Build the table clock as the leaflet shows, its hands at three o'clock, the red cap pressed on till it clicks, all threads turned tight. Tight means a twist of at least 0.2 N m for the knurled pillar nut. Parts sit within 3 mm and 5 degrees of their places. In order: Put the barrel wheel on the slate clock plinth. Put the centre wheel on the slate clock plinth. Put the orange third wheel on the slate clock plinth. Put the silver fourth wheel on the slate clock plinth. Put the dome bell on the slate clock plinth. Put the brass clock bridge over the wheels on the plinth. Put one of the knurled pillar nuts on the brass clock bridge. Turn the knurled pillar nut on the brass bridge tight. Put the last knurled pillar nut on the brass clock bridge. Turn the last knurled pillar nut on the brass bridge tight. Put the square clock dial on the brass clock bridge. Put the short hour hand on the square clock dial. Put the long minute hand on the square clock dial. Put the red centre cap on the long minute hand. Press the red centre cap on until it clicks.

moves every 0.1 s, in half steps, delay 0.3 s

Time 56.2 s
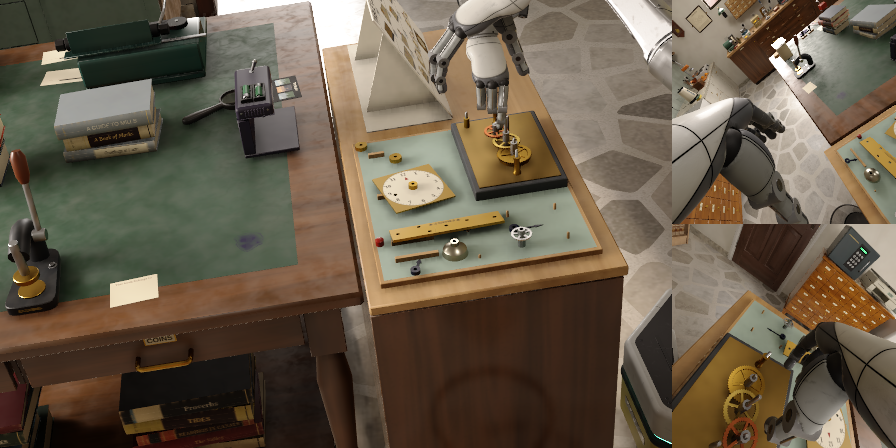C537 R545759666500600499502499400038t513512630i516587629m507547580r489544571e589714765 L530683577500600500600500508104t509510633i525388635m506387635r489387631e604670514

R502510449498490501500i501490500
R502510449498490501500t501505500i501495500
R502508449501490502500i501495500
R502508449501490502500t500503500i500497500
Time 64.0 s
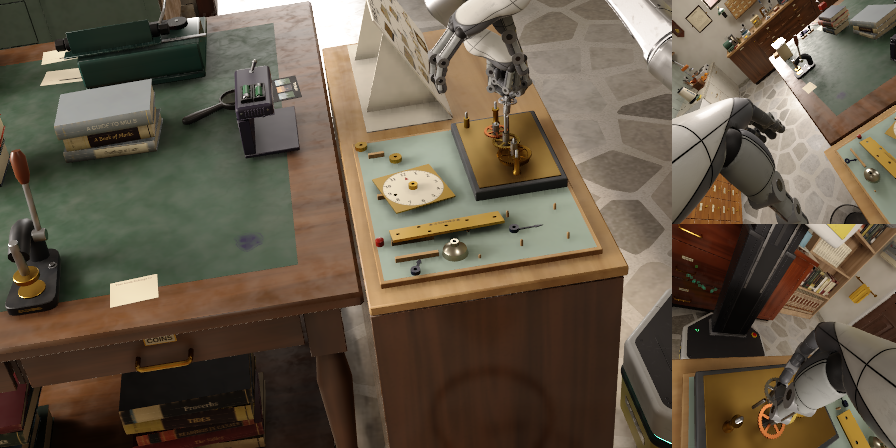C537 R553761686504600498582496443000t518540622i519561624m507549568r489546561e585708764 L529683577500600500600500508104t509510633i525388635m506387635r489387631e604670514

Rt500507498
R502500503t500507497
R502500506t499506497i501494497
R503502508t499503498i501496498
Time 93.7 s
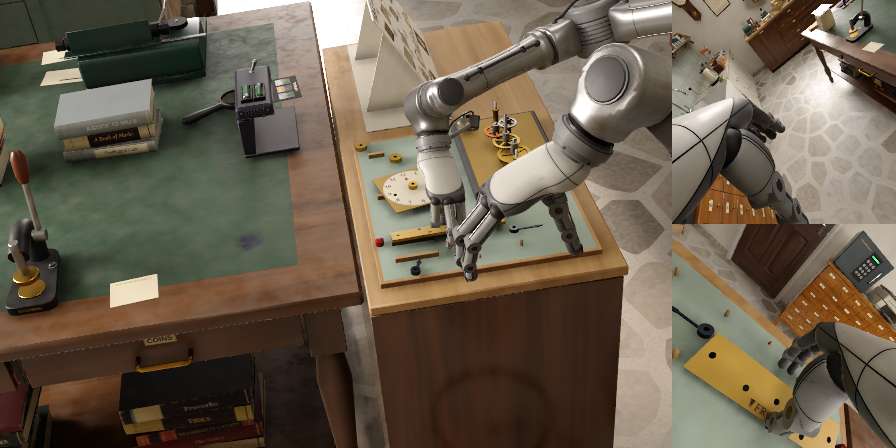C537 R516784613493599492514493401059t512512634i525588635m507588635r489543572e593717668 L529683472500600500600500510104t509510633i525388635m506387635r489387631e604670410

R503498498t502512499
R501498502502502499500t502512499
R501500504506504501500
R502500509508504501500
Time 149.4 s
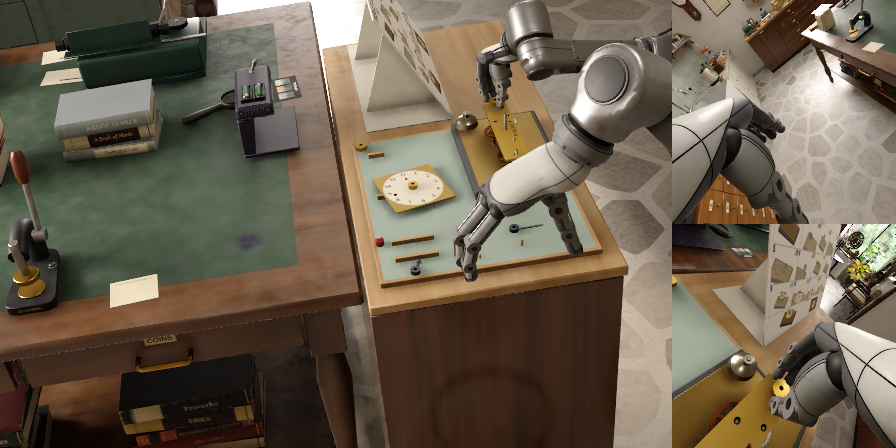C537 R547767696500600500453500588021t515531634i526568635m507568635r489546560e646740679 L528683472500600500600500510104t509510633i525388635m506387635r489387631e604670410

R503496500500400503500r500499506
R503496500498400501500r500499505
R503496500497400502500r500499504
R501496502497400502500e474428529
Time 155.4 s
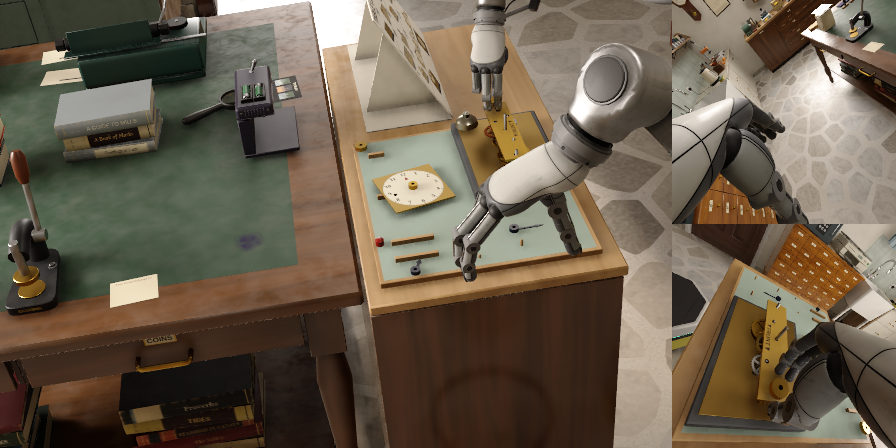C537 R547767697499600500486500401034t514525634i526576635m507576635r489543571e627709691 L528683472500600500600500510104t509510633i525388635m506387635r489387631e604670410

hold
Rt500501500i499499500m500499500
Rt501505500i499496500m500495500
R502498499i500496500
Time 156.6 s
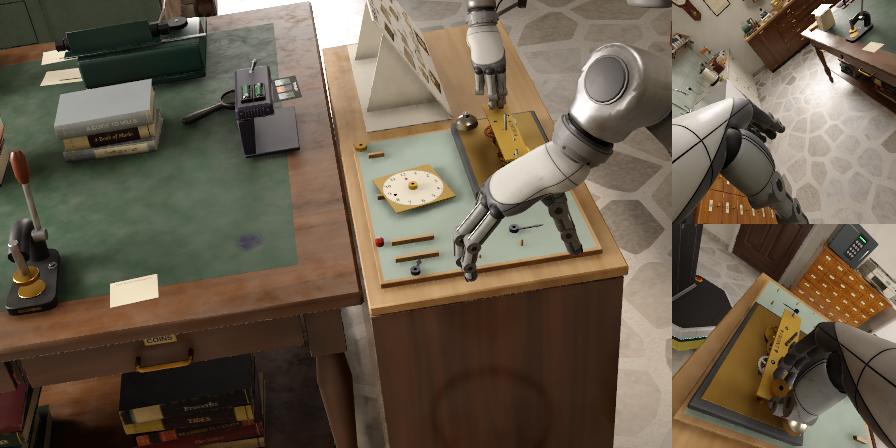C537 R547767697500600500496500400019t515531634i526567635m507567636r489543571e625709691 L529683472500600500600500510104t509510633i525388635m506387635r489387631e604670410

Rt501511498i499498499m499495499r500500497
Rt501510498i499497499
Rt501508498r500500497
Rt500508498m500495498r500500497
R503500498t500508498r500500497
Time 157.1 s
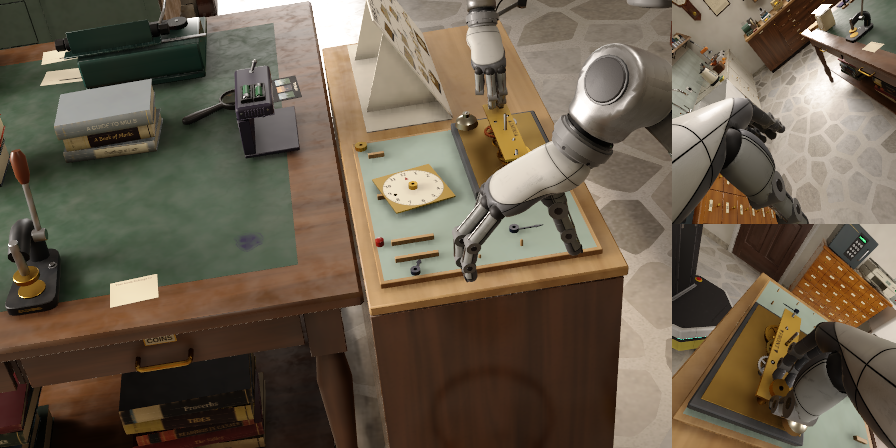C537 R547767697500600500496500400018t516533634i526567635m506566636r489543569e625709691 L529683472500600500600500510104t509510633i525388635m506387635r489387631e604670410

R503500498500502500500
R503500498500520500500t500509498i500496499r500501497
R503500498500544500500t500510498m500495498
R504500499500570500500t501511497i499496499r500501497
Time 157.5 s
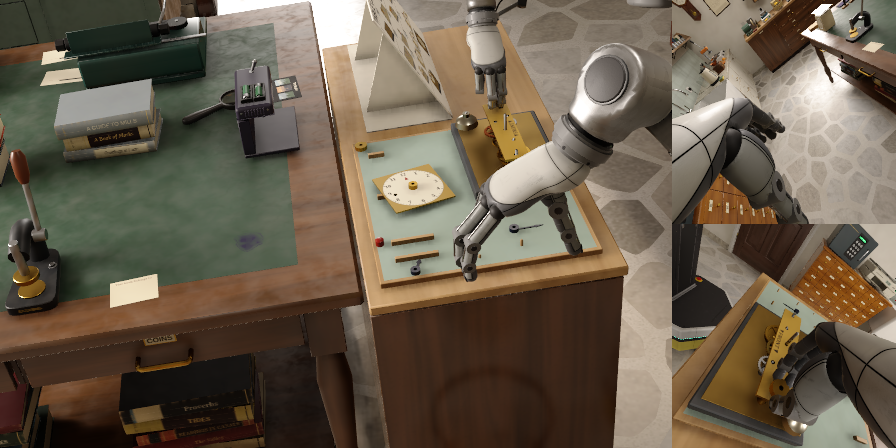C537 R547767697500600500496500400017t516532634i525566635m507566635r489543566e625709691 L529683472500600500600500510104t509510633i525388635m506387635r489387631e604670410

R504500499500590500500t501512497m500494498r500501497
R504500499501600502500t500512497i499495499
R503500500501602502500t500511497r500501499
R504500499500600503500t500511497r500502499
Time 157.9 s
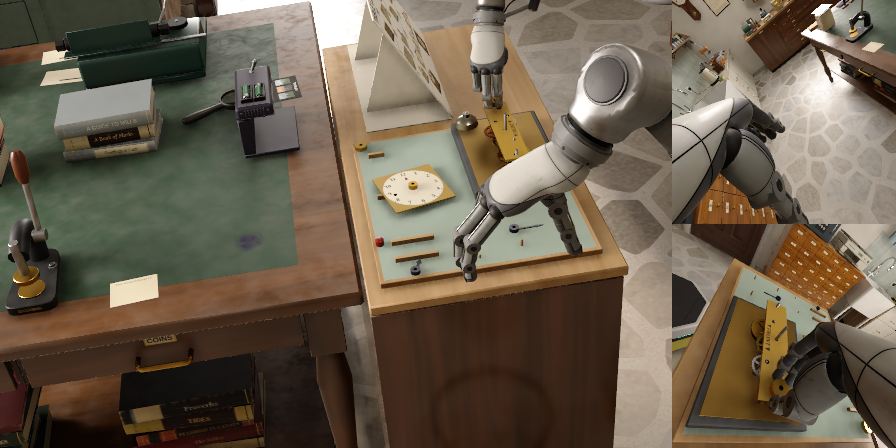C537 R547767697501600501457501410017t516533634i526566635m507566635r489545562e640708695 L529683472500600500600500510104t509510633i525388635m506387635r489387631e604670410

R503502498500596503500t500511497i499494498e565518497
R503500498500596503500t500510497e549562482
R503500498501600504500t500511497
R503500498502600503500t500511497
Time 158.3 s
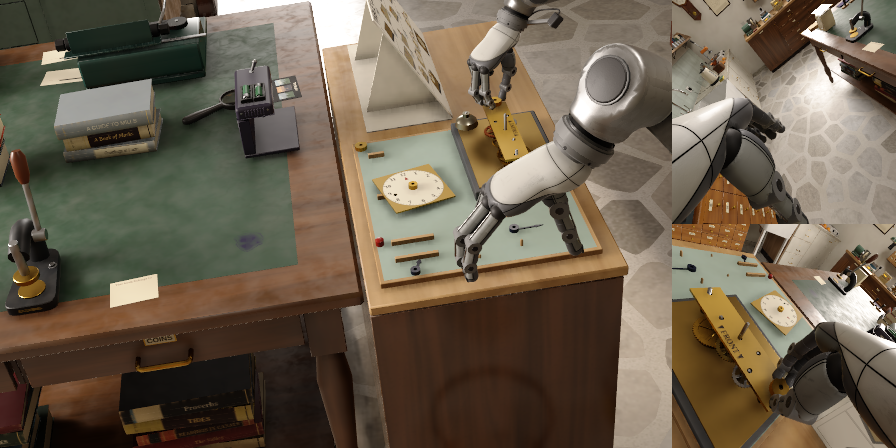C537 R548767697502600500407502464017t516533634i526567636m507567636r489546560e657707697 L529683472500600500600500510104t509510633i525388635m506387635r489387631e604670410

R503500498503600500500t500511497
R500500497503602500500t500510497
R500500497503600500500t500510497
R503500498502586499500t500511497e431540471
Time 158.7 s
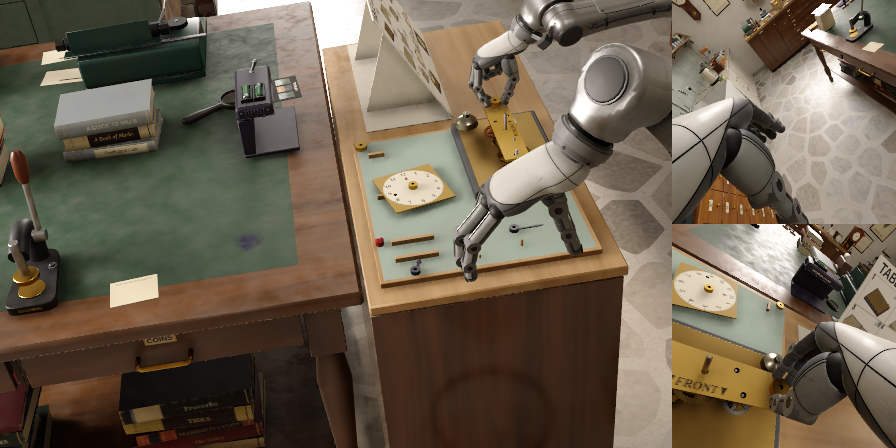C537 R548767697500600499407501538017t516533634i526567635m507566636r489547560e659724690 L529683472500600500600500510104t509510633i525388635m506387635r489387631e604670410

R503498498502566499500t500509498i499495499m500495498
R502498499502540499500t500504499i500498499m500498499
R502496499t500499500i500500499m500501500
Ri500501500
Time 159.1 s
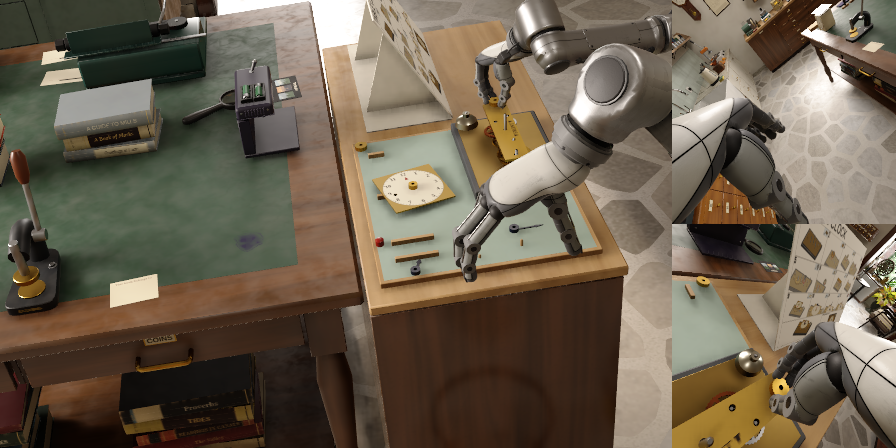C537 R548767697499600499452500588017t516533634i526566635m507566636r489547560e647734683 L528683472500600500600500510104t509510633i525388635m506387635r489387631e604670411

Ri500501500m500501500
R503496498500482500500t500499500i500501501
R502496499500456500500t500498500i500503500m500502500
R503496500500430500500t499494500i500507500m500507500r500499502e555456534
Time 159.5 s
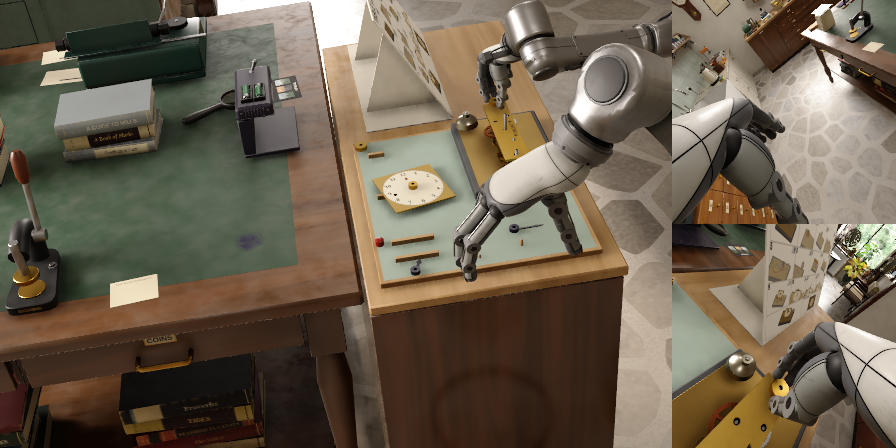C537 R547767696500600500463500593020t515531634i526568635m507568636r489547560e644735682 L529683472500600500600500510104t509510633i525388635m506387635r489387631e604670410

R504496499500412500500t499494500i500507500m500509500r500497506
R504496499498402501500t499496500m500506499r500497507
R502496499497400502500t500499500r500498507
R502496499498400504500r500499505
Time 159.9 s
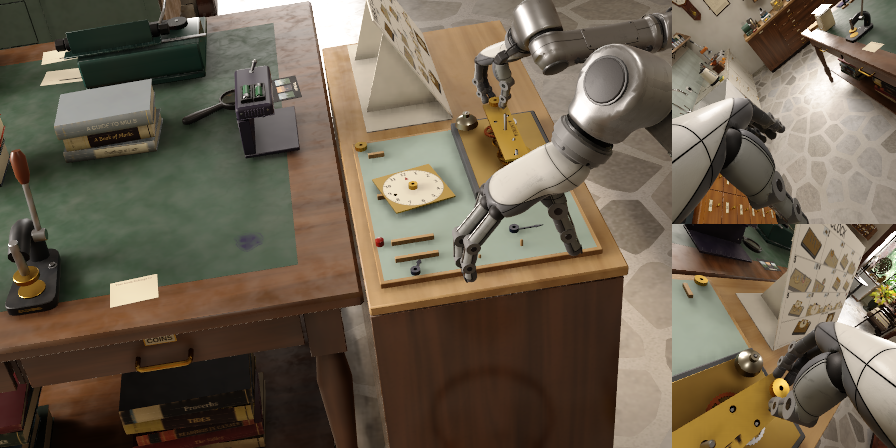C537 R548767697501600500430501571029t515528634i526573635m507572636r489546561e655727689 L529683472500600500600500510104t509510633i525388635m506387635r489387631e604670410

R503496500500402503500
R501494502498406501500r500500502e469420523
R501492502497410502500
R500492500497408502500
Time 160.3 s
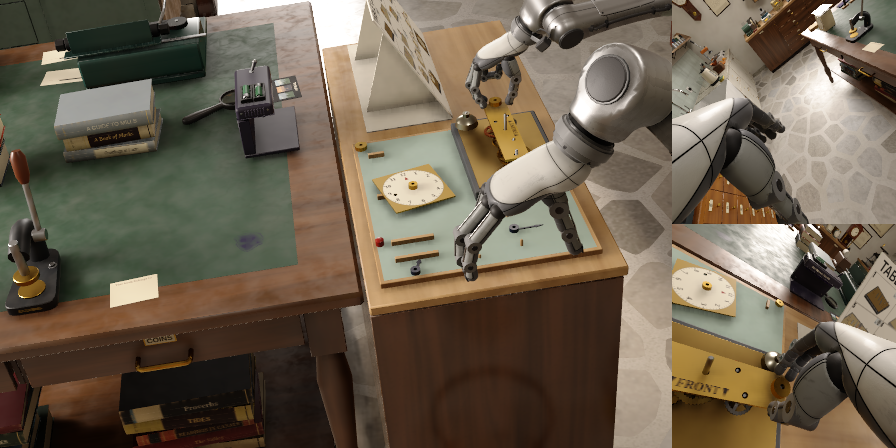C537 R548767696501600501400501503034t514525634i526576636m507577635r489543570e660707697 L529683472500600500600500510104t509510633i525388635m506387635r489387631e604670410

R499494498498402501500
R499494496497398500500
R501494494497400500500i499500500
R500494497499410498500
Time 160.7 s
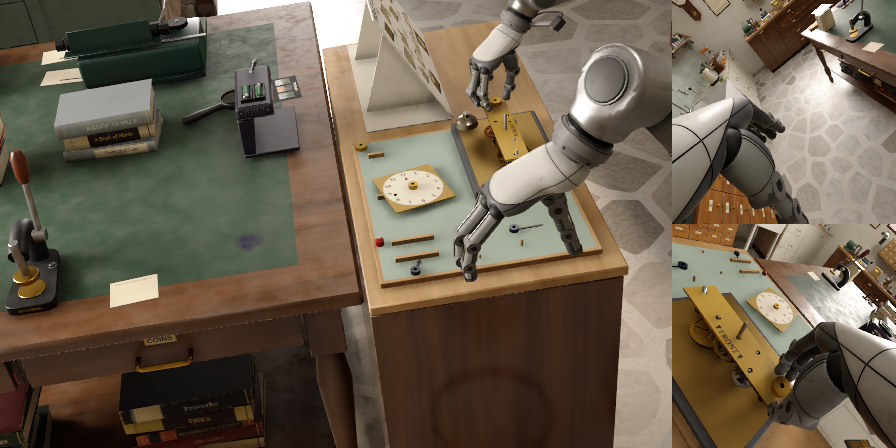C537 R548767697500600501422501438034t514525634i526576636m507577635r489543571e648704697 L529683472500600500600500510104t509510633i525388635m506387635r489387631e604670410

R500494497499426498500
R502494496500452497500
R503494498502480499500
hold
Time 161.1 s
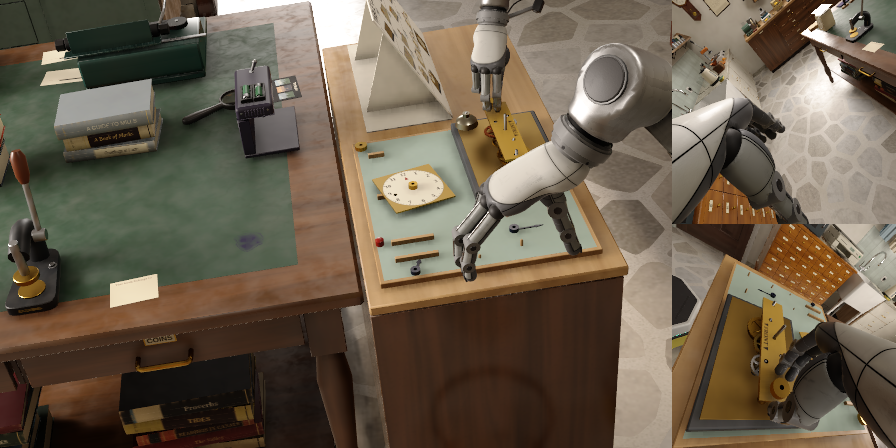C537 R547767697499600500481500402034t514525634i525576636m507577635r489543571e628708692 L528683472500600500600500510104t509510633i525388635m506387635r489387631e604670410

hold
hold
Rt501503500i500496500m500497500
R502498496t501505500i500494500m500496500
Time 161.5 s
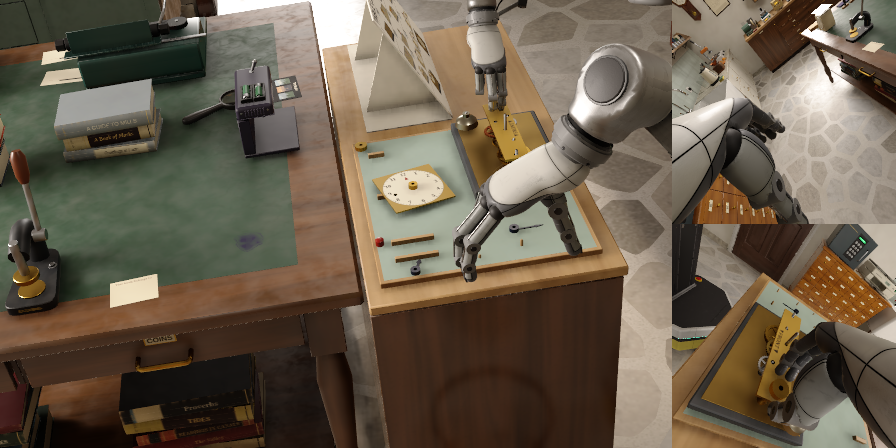C537 R548767697500600500496500400034t514525634i525576636m507577635r489543571e625708691 L529683472500600500600500510104t509510633i525388635m506387635r489387631e605670410

Ri500494499m500496500
R503498498t501504500i500494499m500496500
Rt501504500i500495500m500496500
R502498499m500496500
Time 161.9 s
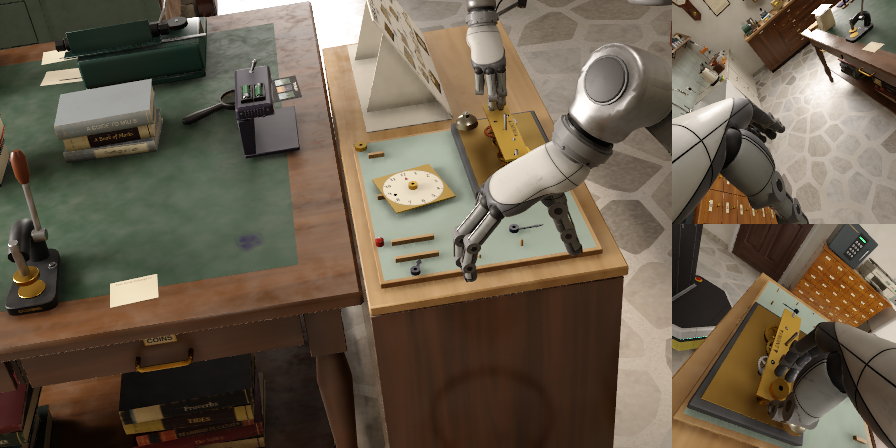C537 R547767696500600500496500400027t515529634i525571636m507573635r489543571e625708691 L528683472500600500600500510104t509510633i525388635m506387635r489387631e604670410

Rt500499500i500496500m500496500
Ri500501500m500496500
Rt500501500i500499500m499500500
Rt501506499i500497499m500499499r500500499
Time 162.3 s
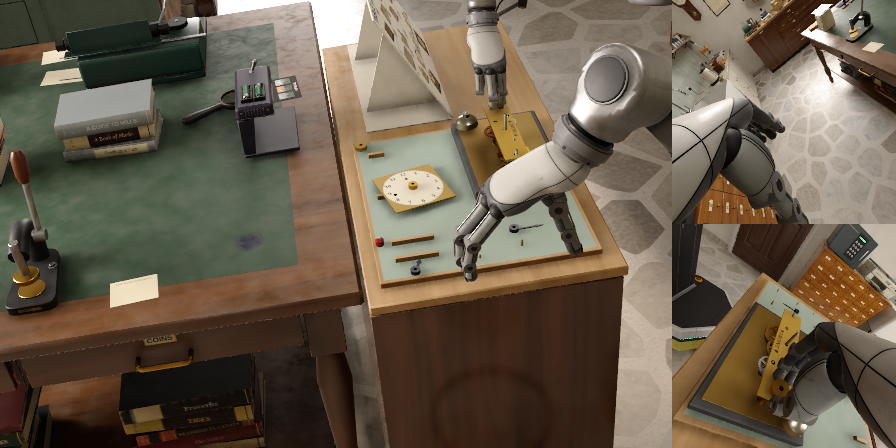C537 R548767697500600500496500400019t515532634i526567636m507568635r489543571e625708691 L529683472500600500600500510104t509510633i525388635m506387635r489387631e604670410

Rt501509498i499494499m500498499r500500497
Rt500505499i499496499m500498499
Rt500505499i499496499r500500497
Rt500506498m500497499r500500497
Rt500508498i499495498r500500497
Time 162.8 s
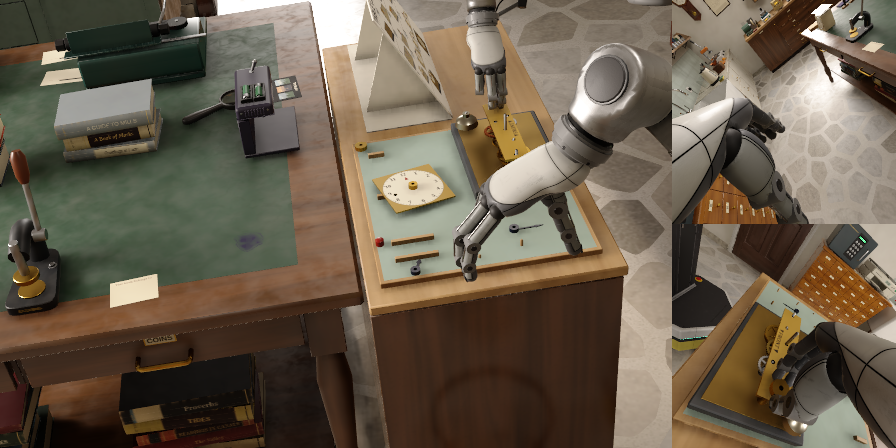C537 R547767697500600500496500400017t516533634i526566636m507568635r489543569e625708691 L529683472500600500600500510104t509510633i525388635m506387635r489387631e604670410

R502500499t500508498r500500497
R503500498500512500500t500507498r500501497
R503498498500534500500t500507498r500501497
R504500499500560500500t500507498
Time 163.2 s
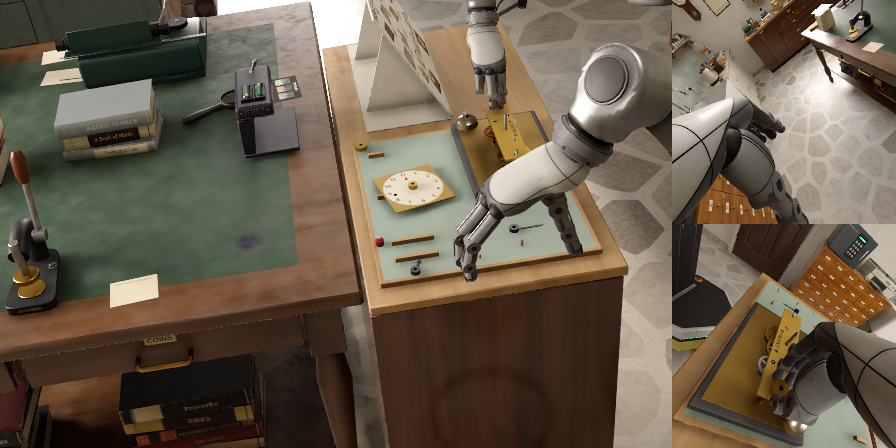C537 R547767697500600500496500400017t516533634i526566635m507567635r489543565e625708691 L529683472500600500600500510104t509510633i525388635m506387635r489387631e604670410

R503498500500584500500t500508498r500501498
R503498500500598500500t500509498i499495499m500497499
R504500499501602502500t500510498i499494499m500496499r500501499
R503500500500598503500t500510497i499493498r500502499e580460518
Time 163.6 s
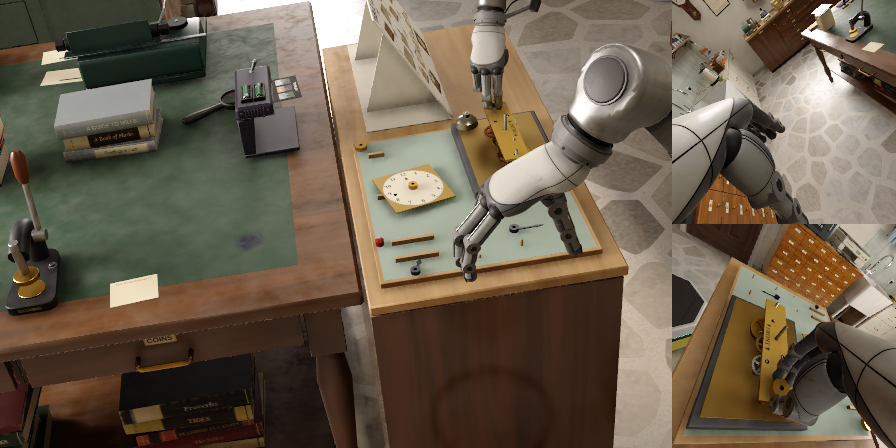C537 R547767697501600501455501411017t516533634i526566635m507567635r489545562e637707695 L529683472500600500600500510104t509510633i525388635m506387635r489387631e604670410

R504500499500592503500t500509497e563470511
R503500498501588502500t500509497e552510499
R503500498501588504500t500509498m499495498
R503500498501590504500t500509498e523580478
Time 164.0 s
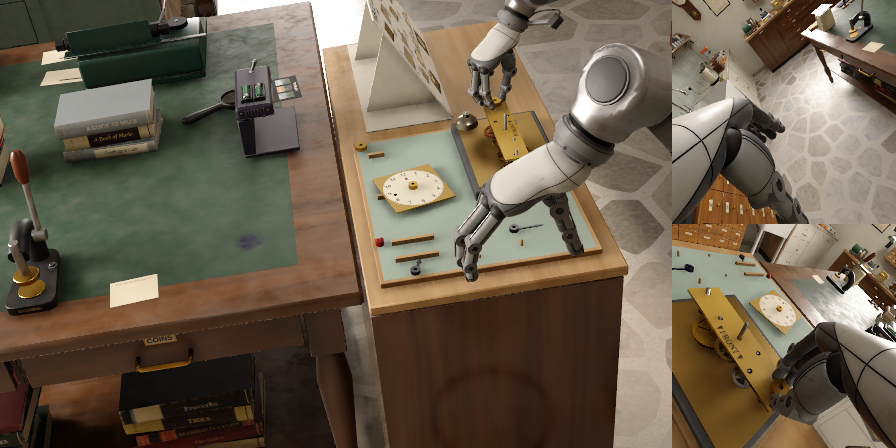C537 R548767697502600500407502465016t516534634i526566636m507567635r489547560e655700698 L529683472500600500600500510104t509510633i525388635m506387635r489387631e604670410

R503500498501596502500t500510498
R502498499503600500500t500509498
R502498499503600500500t500509498
R502500499503598500500t500509498
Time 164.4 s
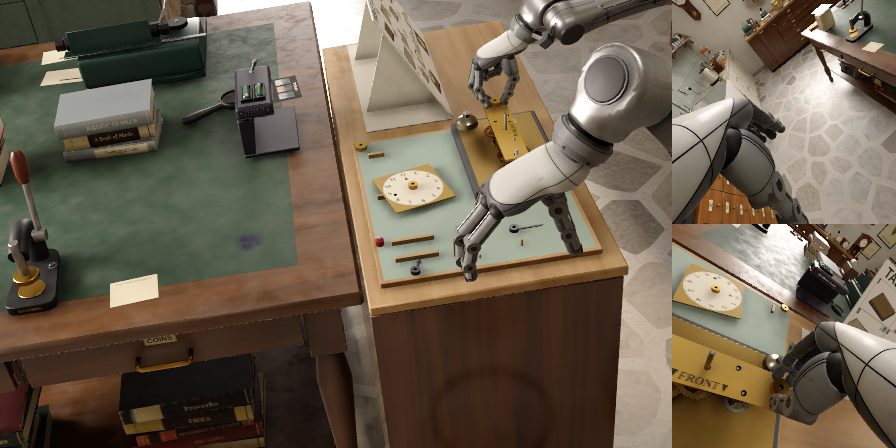C537 R548767696500600499405501533016t516534634i526566636m506567635r489547560e660715694 L529683472500600500600500510104t509510633i525388635m506387635r489387631e604670410

R502498499502582499500t500510497m500497499
R503498498502562499500t500508498i499495498m500498499
R504498499502534499500t500503500i500498500m500499500
R503496500t500499500i500501500m500501500
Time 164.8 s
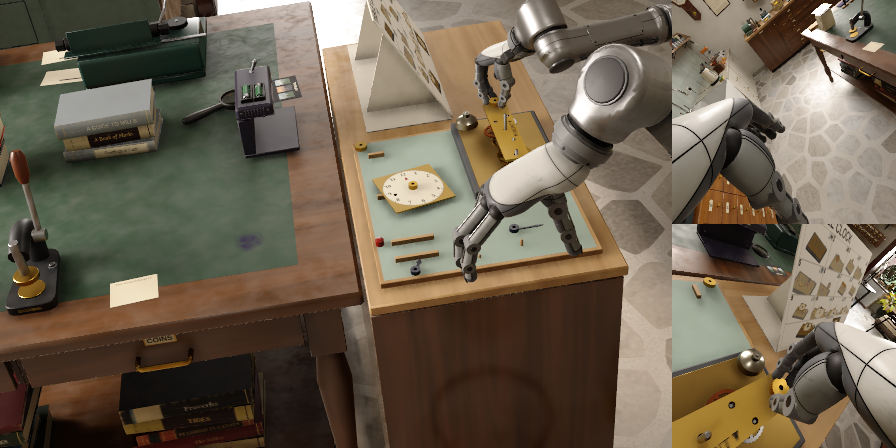C537 R547767696499600499449500586016t516534634i526566635m506566635r489547560e649730687 L528683472500600500600500510104t509510633i525388635m506387635r489387631e604670411

R503496500500502497500
R503496498502498499500t500499500m500501500
R502496499500476500500i500501500m500501500
R502498499500452500500t500497500i500503500m500503500e538468524
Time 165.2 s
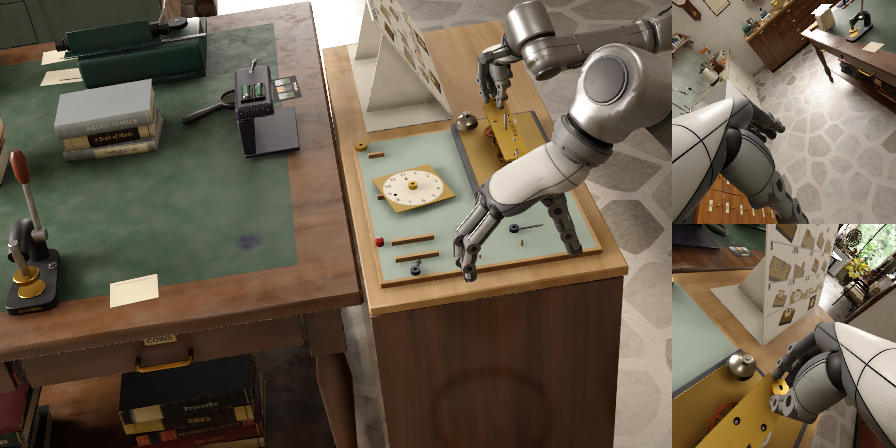C537 R548767697500600500463500593019t516532634i527568636m506567635r489547560e645732684 L529683472500600500600500510104t509510633i525388635m506387635r489387631e604670410

R504498499500428500500t499494500i499508500m500507500r500499503
R504496499500408500500t499494499m500508500r500497507
R502496499498400501500t499496500r500497507
R502496499497400502500r500498507
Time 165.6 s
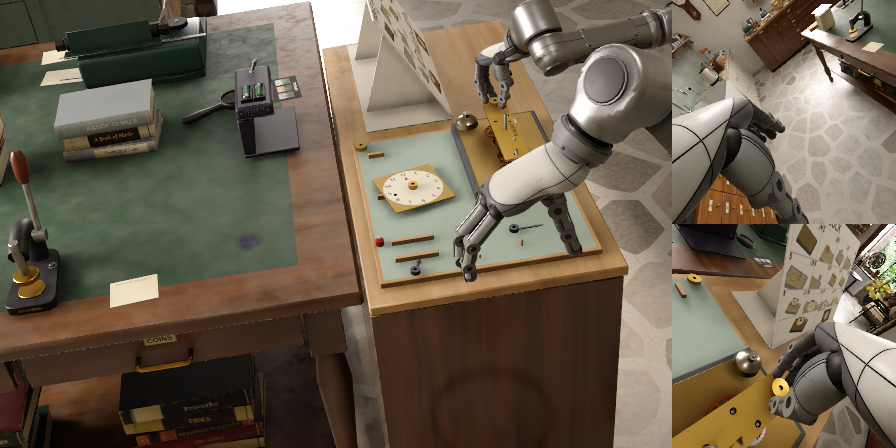C537 R548767697501600500434501575025t515529634i526571636m506571635r489547561e653726689 L529683472500600500600500510104t509510633i525388635m506387635r489387631e604670410

R503496500498404504500m501500500
R503494500498408504500r500500503
R503494500498410501500e466424518
R501494502498412501500
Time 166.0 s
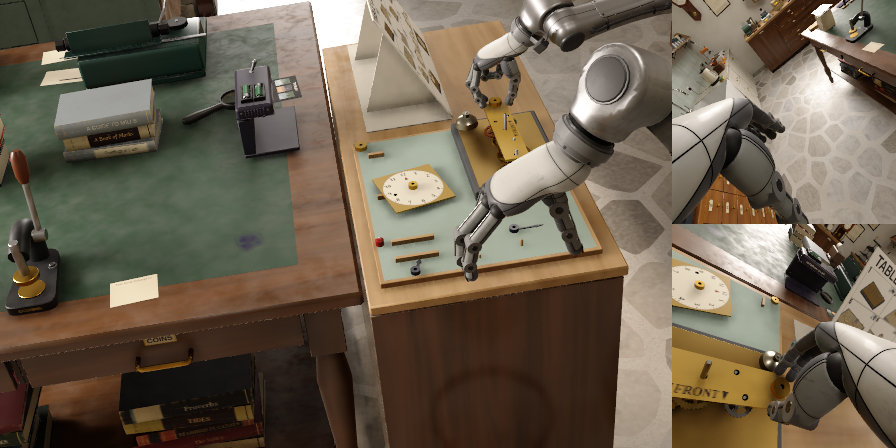C537 R548767696501600501400501510035t514525634i526576636m506576635r489543570e660708696 L529683472500600500600500510104t509510633i525388635m506387635r489387631e604670410

R500494500498410501500
R500494497497404500500
R499494496497400500500
R499494496497400500500
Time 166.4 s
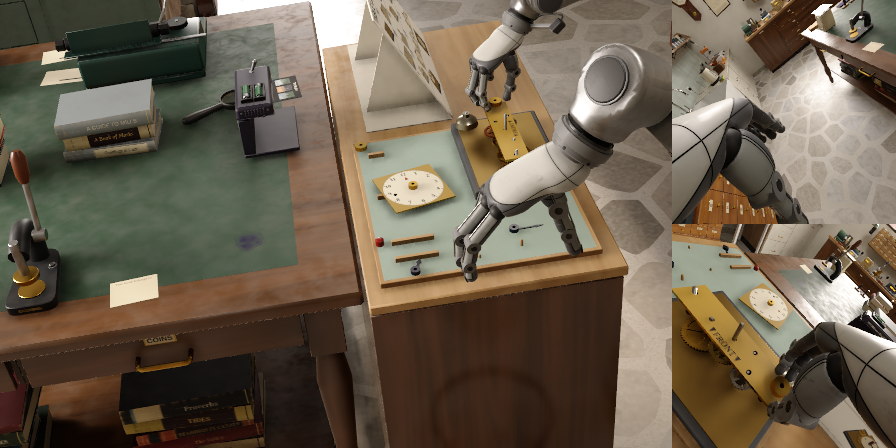C537 R548768697501600502417501445034t514525634i526576636m507576635r489544571e652700698 L529683472500600500600500510104t509510633i525388635m506387635r489387631e604670410

R502494496499410498500
R502494496499426498500
R502494496499452498500
R502496496500480497500
